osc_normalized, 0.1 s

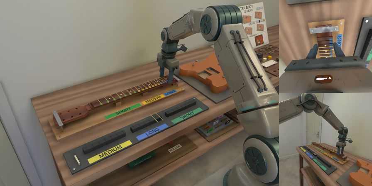R 671 -170 52, 1 0 -100, -100 0 -1, 54. Base. Camera -46 468 650, 67 -45 -59, -54 -84 3

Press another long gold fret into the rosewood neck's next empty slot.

[0.000, -0.003, 0.000, -0.003, 0.002, -0.001, -0.26, 0.000, 0.000, 0.000]
